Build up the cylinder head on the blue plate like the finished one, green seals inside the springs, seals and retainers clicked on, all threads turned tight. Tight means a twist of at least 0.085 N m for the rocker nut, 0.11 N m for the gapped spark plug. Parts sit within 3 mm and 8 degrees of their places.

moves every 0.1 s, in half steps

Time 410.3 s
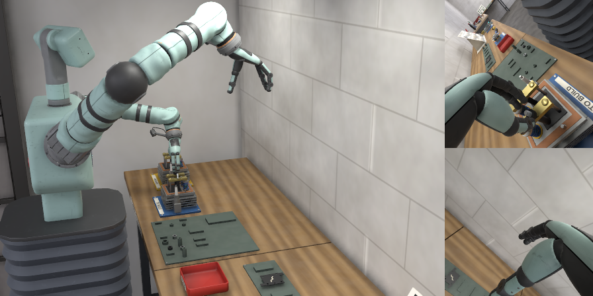C518 R518575607500600500597500524080t513490603i518589604m503590605e449558550 L451684764500600500474500596023t513479605i520443605m505443605e378624780

L497476500
hold
hold
hold
L499494484500504500500t500501500i500498500m500498500
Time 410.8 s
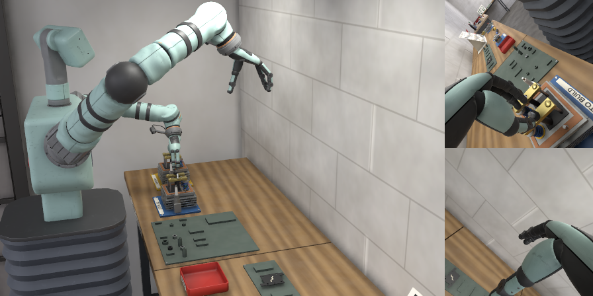C518 R518575607500600500597500524080t513490603i518589604m503590605e449558550 L451682764500600500474500597023t513479605i520443605m505443605e378623780

L500490465500506500500
L500498442500510500500m500499500
L501508422500516500500
L500514409500518500500
L500518404500518500500
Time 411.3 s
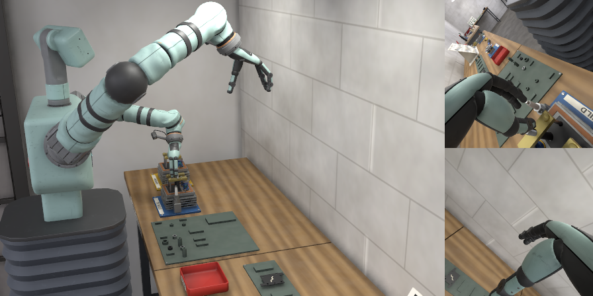C518 R518575607500600500597500524080t513490603i518589604m503590605e449558550 L452684745500600501487499599026t513480605i520441605m505441605e381626780

L500522401500520500500
L501522402499520499500
L501524402497520500500
L500524404500520500500
L500526404500518500500
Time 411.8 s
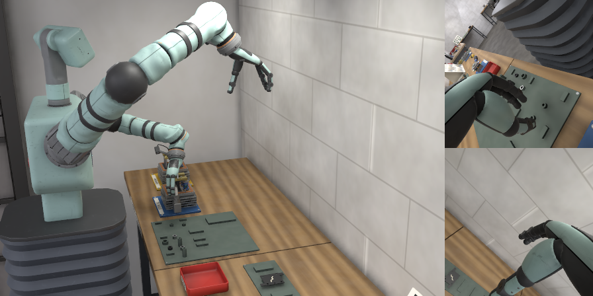C518 R518575607500600500597500524080t513490603i518589604m503590605e449558550 L453691718500600501506499600026t513480605i520441605m505441605e392637774

L500526404499518499500
L501526405499518499500
L500528407500518500500
L500528407500520500500
L500528407499520499500
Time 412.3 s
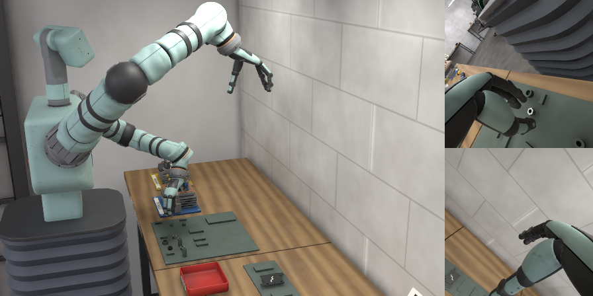C518 R518575607500600500597500524080t513490603i518589604m503590605e449558550 L453700692500600501525500597026t513480605i520441605m505441605e406648762

L498530405499518499500
L500530407500518500500
L500530412500518500500
L499528421499516499500
L497522442499512499500
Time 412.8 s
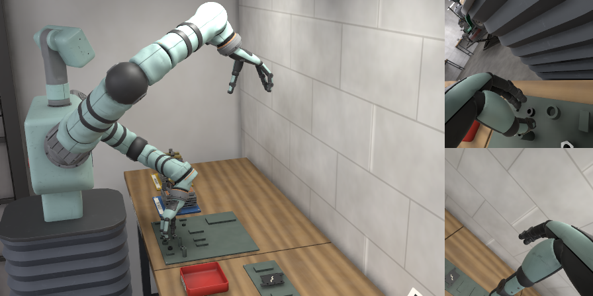C518 R518575607500600500597500524080t513490603i518589604m503590605e449558550 L454709668499600500540500592026t513480605i520441605m505441605e419657744

L500514465499506499500
L498506483499502499500
L497500497
hold
hold
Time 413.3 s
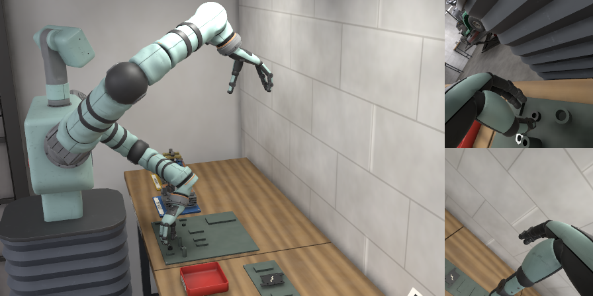C518 R518575607500600500597500524080t513490603i518589604m503590605e449558550 L454711664500600500542500591026t513480605i520441605m505441605e420659740

hold
hold
L499510501
L499522501
L499524501
L497522503
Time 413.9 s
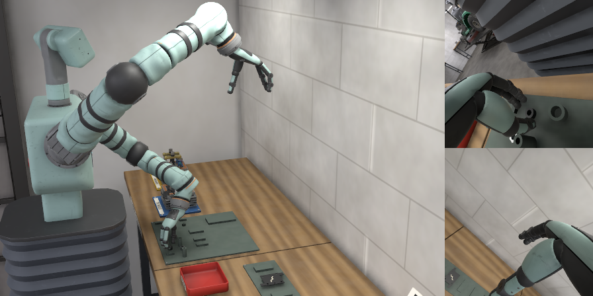C518 R518575607500600500597500524080t513490603i518589604m503590605e449558550 L454715665500600500542500591026t513480605i520441605m505441605e419660739

L496512501
L497502500
hold
Lt500496500i500503500m500503500
Lt500494500i500505500m500505500
Lt500494500i500505500m500505500
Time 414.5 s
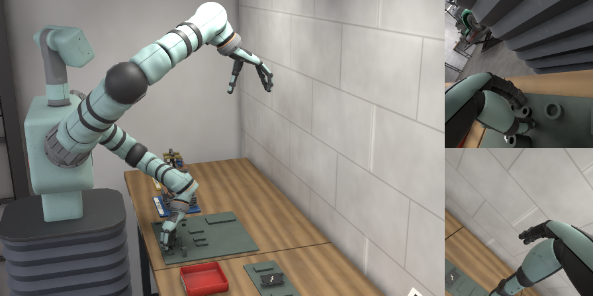C518 R518575607500600500597500524080t513490603i518589604m503590605e449558550 L454717665500600500542500591022t513478605i520443605m505444605e419661738

Lt500494500i500506500m500505500
Lt500494500i500506500m500505500
Lt500494500i500506500m500505500
Lt500493500i500506500m500505500
Lt500498499i500502500
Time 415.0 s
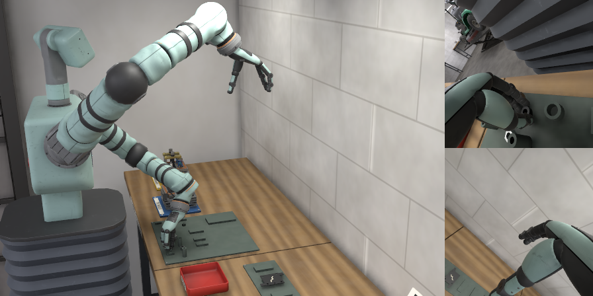C518 R518575607500600500597500524080t513490603i518589604m503590605e449558550 L454716665500600500542500591010t513473606i520451606m505450606e419661738

Lt500493498i499502499m500502499
Lt501488496i499504498m500503498
Lt501485495i499505498m500504497
hold
Lt501488496i499506498m499505498
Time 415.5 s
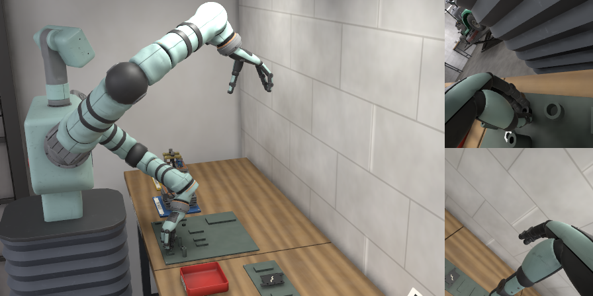C518 R518575607500600500597500524080t513490603i518589604m503590605e449558550 L454717665500600500542500591008t513471605i520451606m506450605e419661738

Lm499506497
hold
hold
L497490500
L498478504
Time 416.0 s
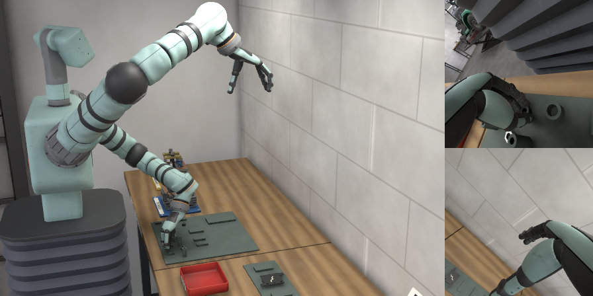C518 R518575607500600500597500524080t513490603i518589604m503590605e449558550 L454716664500600500542500591007t512471605i521451606m505451605e419661738

L499470525500496500500
L499466551500488500500
L499462575500484500500e467480561
L497460590500480500500
L497458599500478500500
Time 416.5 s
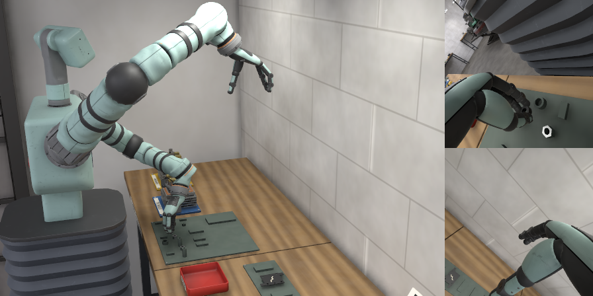C518 R518575607500600500597500524080t513490603i518589604m503590605e449558550 L454707680501600500531500595007t512471605i521451606m505451605e413655752

L499458600501478501500
L499460600501478501500
L500462599500478500500
L500462599500478500500
L499462600500478500500
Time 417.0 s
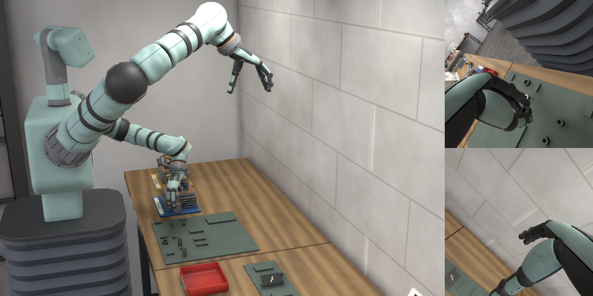C518 R518575607500600500597500524080t513490603i518589604m503590605e449558550 L454696708500600500510500600007t512471605i521451606m505451605e399643769

L499462600500478500500
L499462598501478501500
L500462599501476501500
L500464599500476500500
L499466598500478500500i498507497m500505498
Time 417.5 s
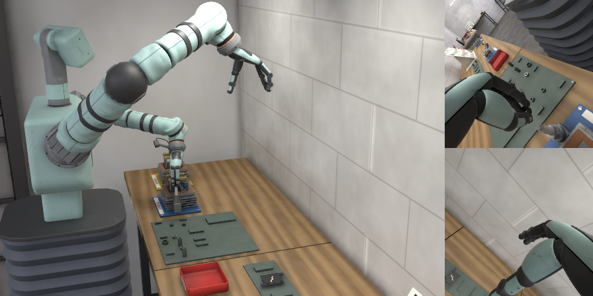C518 R518575607500600500597500524080t513490603i518589604m503590605e449558550 L455686736500600500487500599007t512471605i521451606m505451605e385630778

L497468590500480500500
L499478572500484500500
L499488551501488501500
L499494525
L498498507
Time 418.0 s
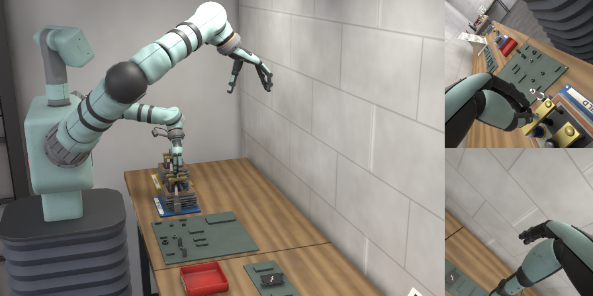C518 R518575607500600500597500524080t513490603i518589604m503590605e449558550 L455682753500600500474500597007t512471605i520452605m505451605e381624780

hold
hold
hold
hold
L499500499
L496504498
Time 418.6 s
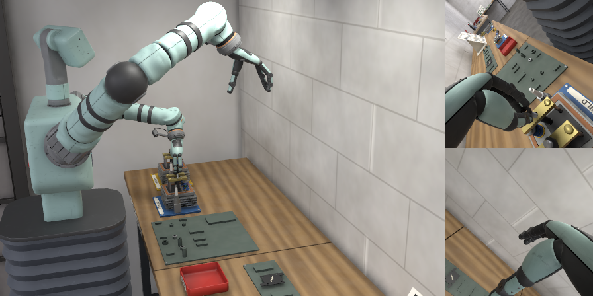C518 R518575607500600500597500524080t513490603i518589604m503590605e449558550 L454682753500600500474500597007t512471605i520452605m505451605e381624780

L497504497
L500502497
L500500497
L497500497
L497500497
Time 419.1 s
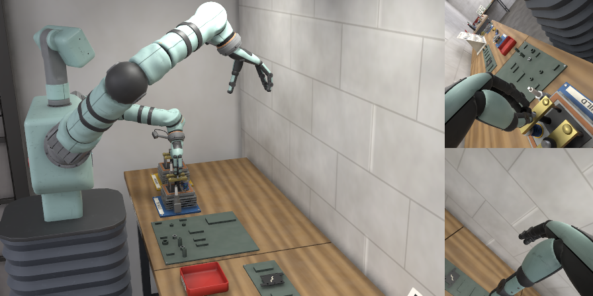C518 R518575607500600500597500524080t513490603i518589604m503590605e449558550 L455684753500600500474500597007t512471605i520452605m505451605e381625780

hold
hold
hold
L499512499
L499524499
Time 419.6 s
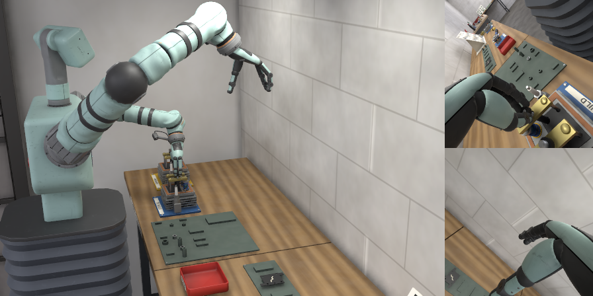C518 R518575607500600500597500524080t513490603i518589604m503590605e449558550 L455686753499600500474500597007t512471605i520452605m505451605e381626779

L497516500
L497502500501500499500
hold
hold
Lt501494498i499503499m500503499
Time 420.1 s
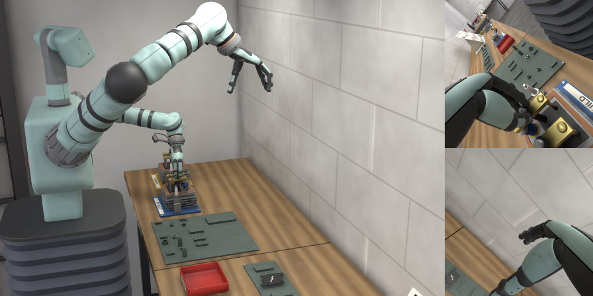C518 R518575607500600500597500524080t513490603i518589604m503590605e449558550 L454687753500600500474500597007t512471605i520452605m505451605e381627779

Lt500501500i500501500m500501500
Li500499500m500499500
Lt500501500i500498500m500498500
Lt500502500i500498500m500497500
Lt500502500i500497500m500497500
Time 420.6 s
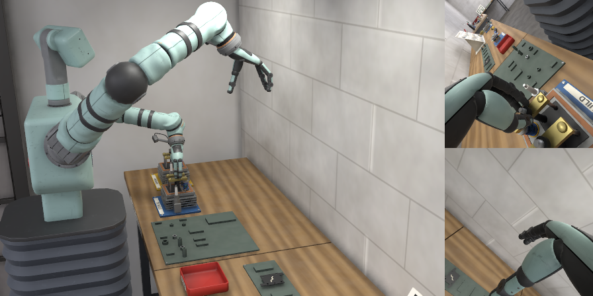C518 R518575607500600500597500524080t513490603i518589604m503590605e449558550 L454687753500600500474500597013t512474605i520449605m505448605e381627779

Lt500506500i500494500m500494500
Lt501505500
Lt501503500m500497500
hold
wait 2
L499492499
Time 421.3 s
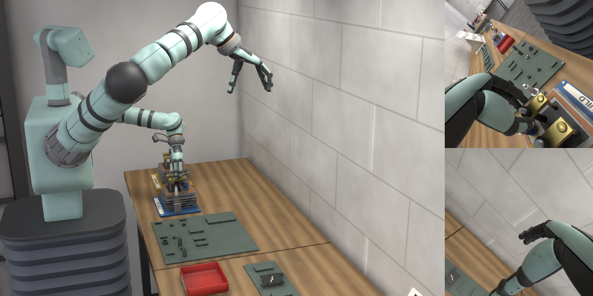C518 R518575607500600500597500524080t513490603i518589604m503590605e449558550 L454687753500600500474500597023t513478605i520443605m505443605e381627779

L499480499
L499472499
L497472497
L497478497
hold
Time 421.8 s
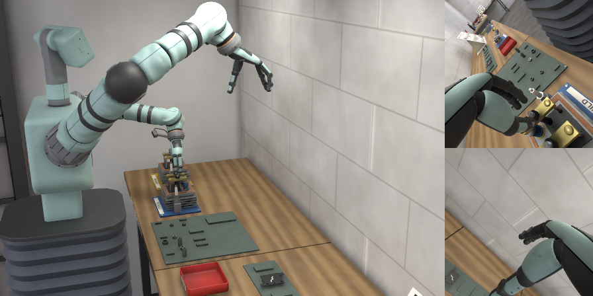C518 R518575607500600500597500524080t513490603i518589604m503590605e449558550 L454682753500600500474500597023t513478605i520443605m505443605e380624780

L499494499
hold
hold
L499496484500494500500t500501500i500499500m500499500
L502496465500486500500
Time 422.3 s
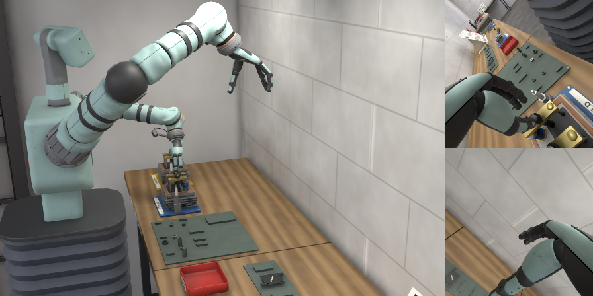C518 R518575607500600500597500524080t513490603i518589604m503590605e449558550 L455681751500600500471500596023t513479605i520443605m505443605e380624780

L505504441500476500500
L505512421500470500500
L505518410500466500500
L508520404499464499500
L510522403499462499500
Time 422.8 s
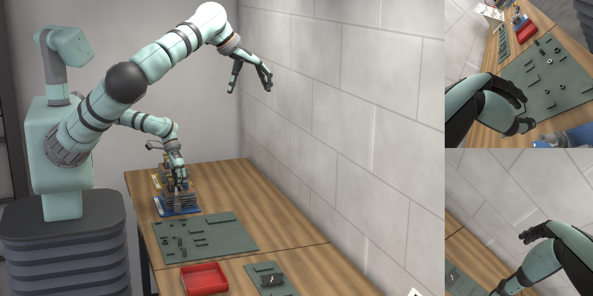C518 R518575607500600500597500524080t513490603i518589604m503590605e449558550 L457686728499600501443499582024t513479605i520442605m505442605e381628779

L508522401499462499500e526552481
L508524401499462499500e529568473
L507526403500462500500e532580461
L508526404500462500500e534590446
L508526404500462497500e533596433
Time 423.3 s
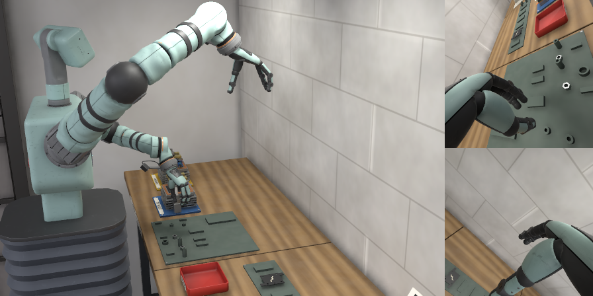C518 R518575607500600500597500524080t513490603i518589604m503590605e449558550 L460694701499600500418499557024t513479605i520442605m505442605e390647770

L508528404500462497500e532596420
L510530405500462500500e530592406
L508532404500462500500
L507534405501462499500
L507536408501464499500
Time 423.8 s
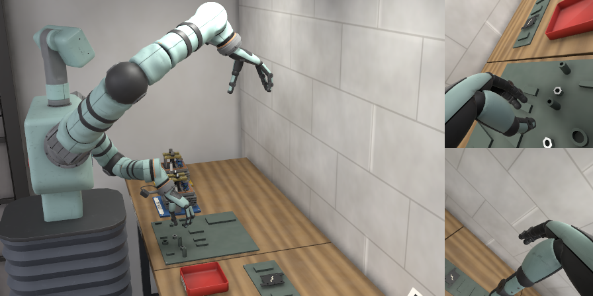C518 R518575607500600500597500524080t513490603i518589604m503590605e449558550 L463703675500600500403500524024t513479605i520442605m505442605e397671743

L507536417500468500500
L503532439500476500500
L500528465501486499500
L498516486500494500500
hold
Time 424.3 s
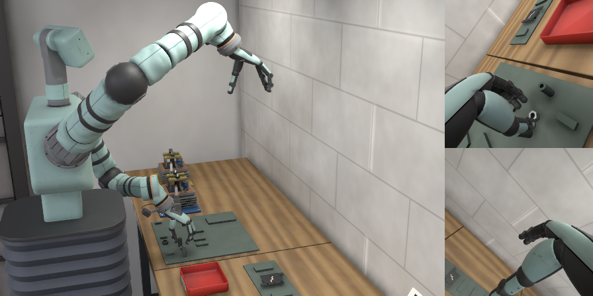C518 R518575607500600500597500524080t513490603i518589604m503590605e449558550 L464710663500600500400500509024t513479605i520442605m505442605e397679724

hold
L499498501
L499500501
L499508501501504499500
L498518504501506499500e508494517
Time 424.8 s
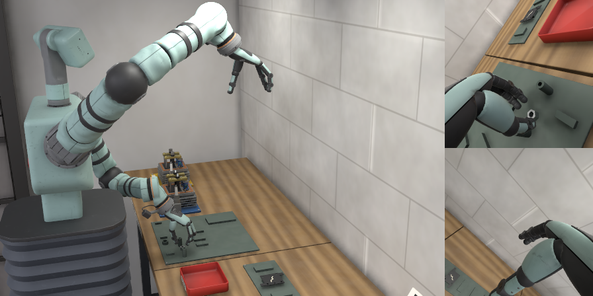C518 R518575607500600500597500524080t513490603i518589604m503590605e449558550 L464712663500600501401500511024t513479605i520442605m505442605e397679725

L498524504499504499500
L497524503
L497514503
hold
hold
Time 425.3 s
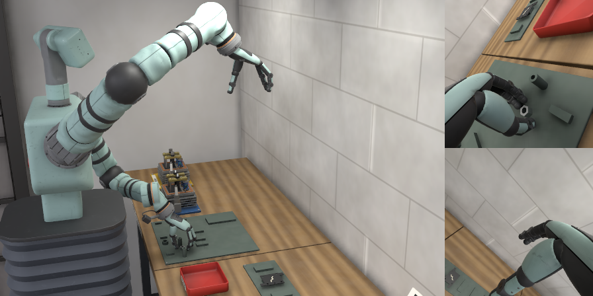C518 R518575607500600500597500524080t513490603i518589604m503590605e449558550 L464716663500600500401500512024t513479605i520442605m505442605e397678727

Lt500496500i500503500m500503500
Lt500494500i500506500m500505500
Lm500505500
Lt500494500i500506500m500506500
Lt500494500i500506500m500506500
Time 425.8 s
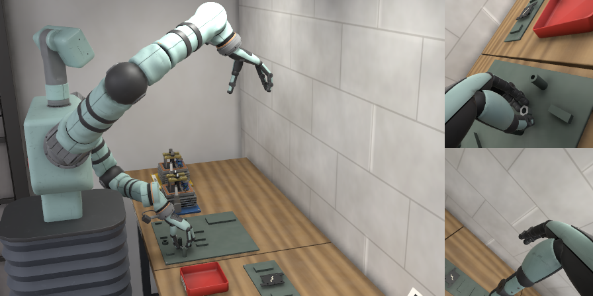C518 R518575607500600500597500524080t513490603i518589604m503590605e449558550 L464716663500600500401500512013t513475605i520449606m505449606e397678727

Lt500493500i500506500m500506500
Lt500492499i499506499m500506499
Lt500497499i499501500m500506500
Lt501492498i499504499m500502499
Lt501487496i499506498m500502498
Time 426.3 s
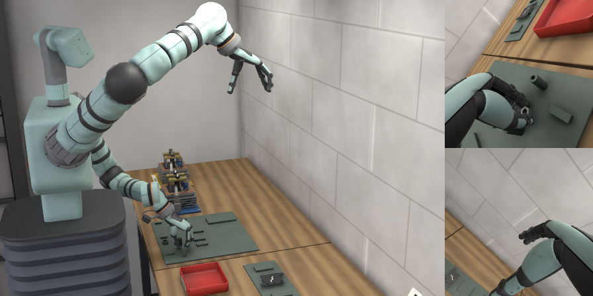C518 R518575607500600500597500524080t513490603i518589604m503590605e449558550 L464716663500600500401500512008t512474606i520452606m505454606e397678727

Lt502483495i499508497m500503497
Lm500504497
L499500501t502485495
Lm499506497
hold
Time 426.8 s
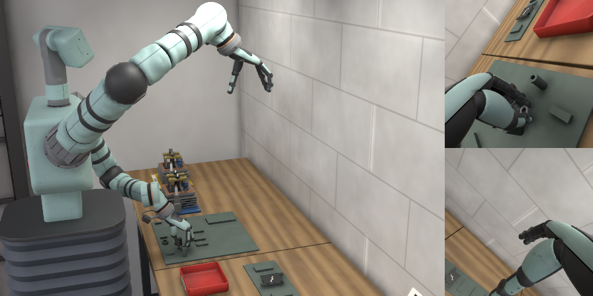C518 R518575607500600500597500524080t513490603i518589604m503590605e449558550 L464716663500600500401500512006t512471605i521453606m505452605e397678727

hold
L499490501
L499478501
L499464501
L497456506500498500500
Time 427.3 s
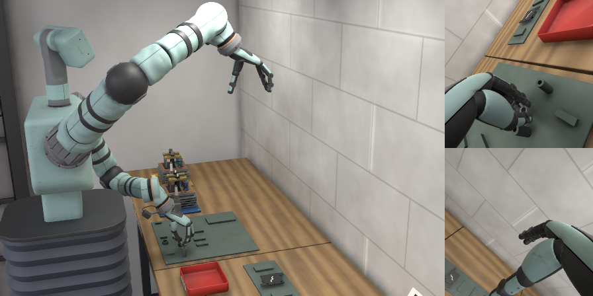C518 R518575607500600500597500524080t513490603i518589604m503590605e449558550 L464711664500600500401500511005t512471605i521453606m505452605e397678727

L494458525500492500500
L492464549500482500500e481500515
L488464575500474500500e470502523
L486462593500468500500e458504523
L484464600500464500500e454504518
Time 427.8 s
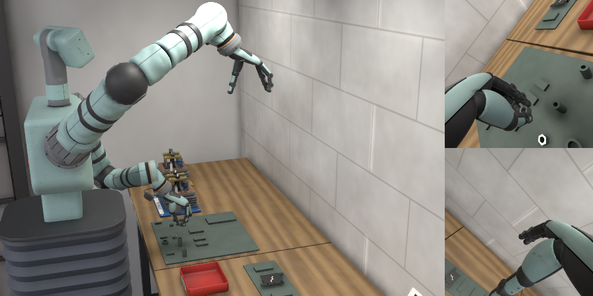C518 R518575607500600500597500524080t513490603i518589604m503590605e449558550 L462701682500600499401500489005t512470605i521453606m505452605e390679731

L486462601503462500500e459502514
L486464601503462500500
L486466601501464501500
L486468604501464501500
L486468604501462499500e474500508
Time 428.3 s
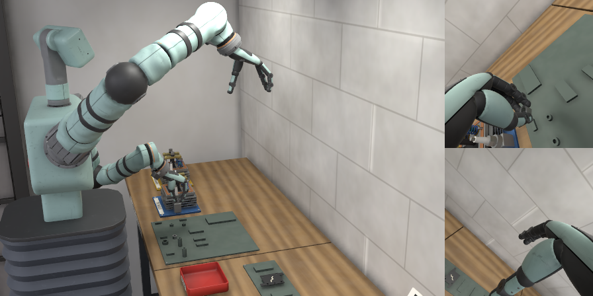C518 R518575607500600500597500524080t513490603i518589604m503590605e449558550 L459692709500600499410500456005t512470605i521453606m505452605e380679734

L486468604501462499500t502488496i497508497e481498509
L486468604503462500500e489500503
L486470604503462500500e494500500
L484472603501462501500
L484472603501462501500e506500500
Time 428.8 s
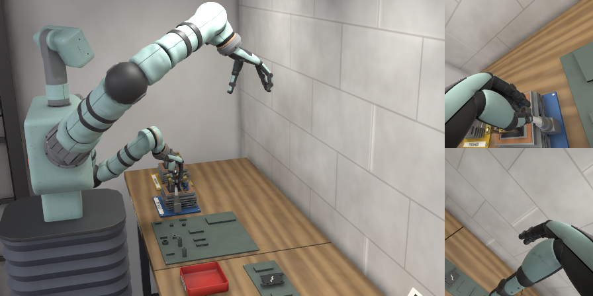C518 R518575607500600500597500524080t513490603i518589604m503590605e449558550 L455684738500600499431499428006t512471605i521452606m504452605e376679735

L486474604503462500500e511496509
L487478603501462499500e514494512
L487484594500464500500e512494513
L489494573501472501500
L492504549503482500500
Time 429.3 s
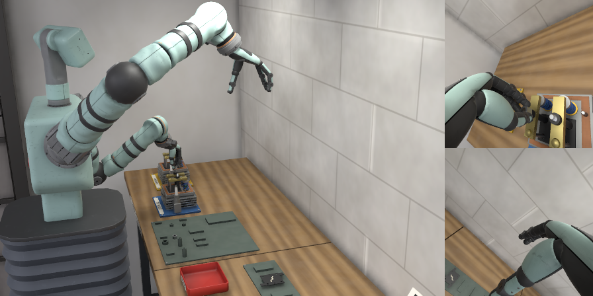C518 R518575607500600500597500524080t513490603i518589604m503590605e449558550 L452681762500600499456499410005t513470605i521453606m504452605e379678738

L494504525
L496500507
L499498499500498500500
hold
hold
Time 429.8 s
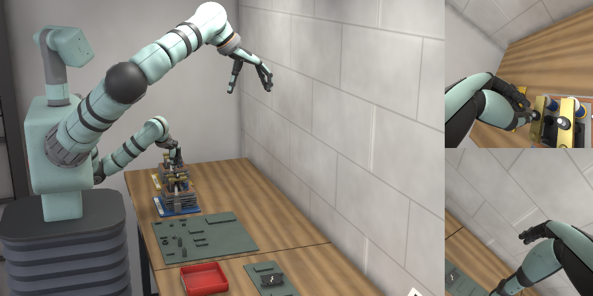C518 R518575607500600500597500524080t513490603i518589604m503590605e449558550 L452681764500600500458500409005t513470605i521453606m504452605e379677739

hold
L499502499
L499506499
L497506500
L496504501t500489497
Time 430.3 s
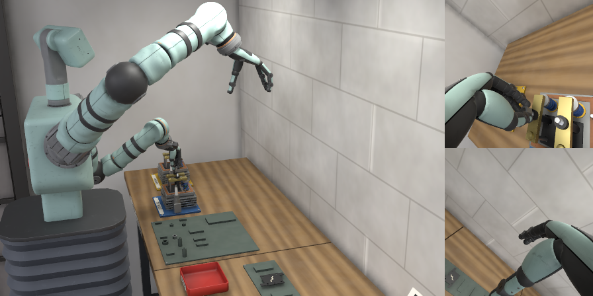C518 R518575607500600500597500524080t513490603i518589604m503590605e449558550 L452683764500600500458500409005t513470605i521453606m504452605e378677739

L499504501
L500506500
Lt501487496i498506498
L497500500
hold
hold
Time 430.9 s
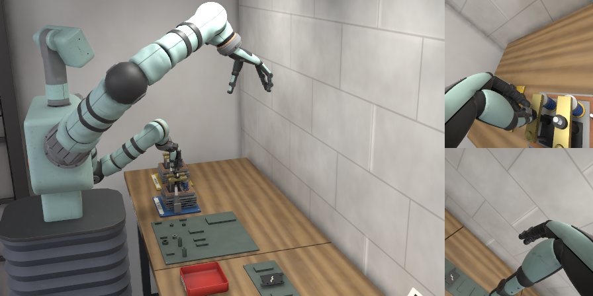C518 R518575607500600500597500524080t513490603i518589604m503590605e449558550 L452684764500600500458500409006t512471605i520453606m504452605e377677739

L499500501500548500500t502482493i498509497m500508497
L499500501500594500500t502480492i498509496m500508496
L496500501499608499500
L497500503499610499500m501509496e434432567
L499498501500612500500i497509496
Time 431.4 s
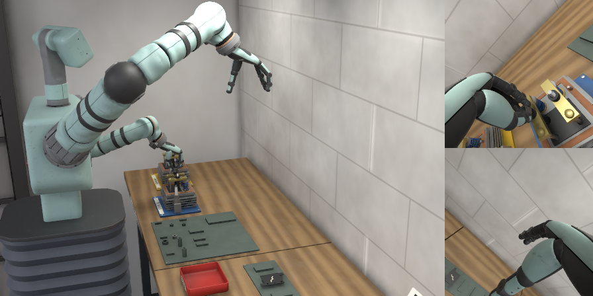C518 R517575607500600500597500524080t513490603i518589604m503590605e449558550 L451684764500600500404500474004t513470605i521453605m505452605e360663758

L500498500500610500500e486450543
L501498499499610499500t502482493i497510496
L500498497499610499500e534468531
L500498497500610500500
L500498497500610500500e571474526
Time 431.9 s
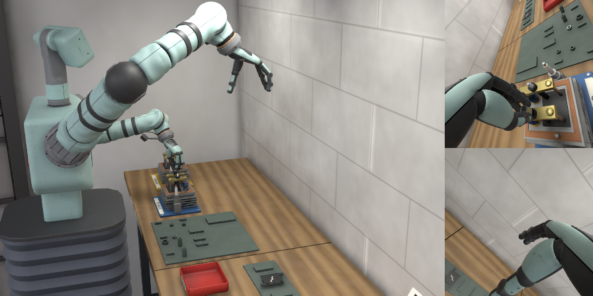C518 R518575607500600500597500524080t513490603i518589604m503590605e449558550 L452684764499600500429499570005t513470605i522453605m505452606e365651768

L499498496500610500500
L499498496500610500500
L497498497500610500500
L497498497500610500500t502486495i497507497m499508496
L499498496501610499500t501495499i499502499m500503499
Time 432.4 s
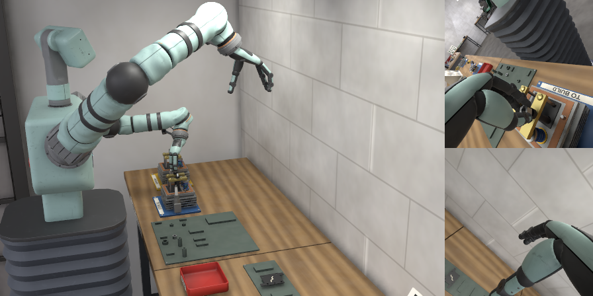C518 R518575607500600500597500524080t513490603i518589604m503590605e449558550 L452685764500600500525500597005t512470605i522453605m505452605e388642773

L497496497501596499500t500501500i500499500m500499500e566452503
L497496497500518500500t500501500i500499500m501498500
L496498498500434500500t499501499i500498500m500497500
L496498498500398500500t500502500i500498500m500497500
L496496501500392500500t500504499i500494499m500494500e416528502
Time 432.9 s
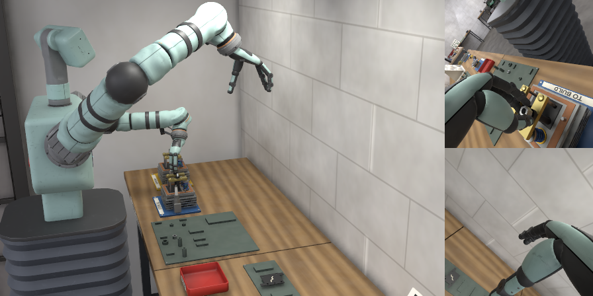C518 R518575607500600500597500524080t513490603i518589604m503590605e449558549 L452684764499600501499499600012t512474605i522450605m505449605e386638775

L497496500499390499500t501505500i499493500m500494500
L499498499499390499500
L500496500500390500500t501502500
L500496500501390499500t501500500i499499500e420504488
L500496497500390497500
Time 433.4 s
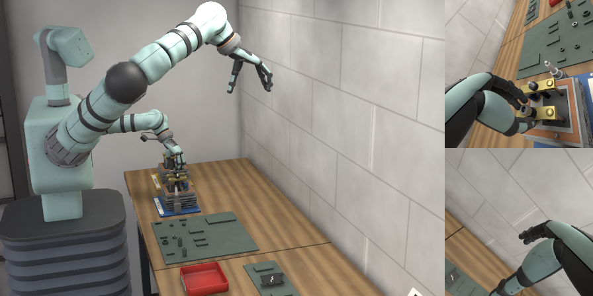C518 R518575607500600500597500524080t513490603i518589604m503590605e449558550 L452685764499600501413499549022t513478605i521444605m505444605e362642773

L499496496500390497500e451510486
L499498496499390499500
L500496497499390499500e499544476
L499496499501390499500
L499498499503390500500
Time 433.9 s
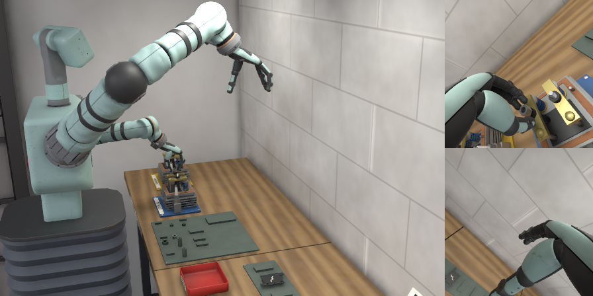C518 R518575607500600500597500524080t513490603i518589604m503590605e449558550 L452685764500600499414499449022t513478605i520444605m505444605e358650768

L499496499503390500500e572576454
L500494497501398499500
L500494497503436500500
hold
L499496499501496501500
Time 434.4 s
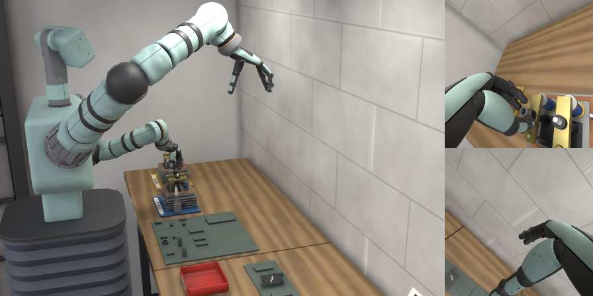C518 R518575607500600500597500524080t513490603i518589604m503590605e449558550 L452684764500600500458500409022t513478605i520444605m505444605e372665757

L497498500
hold
hold
hold
hold
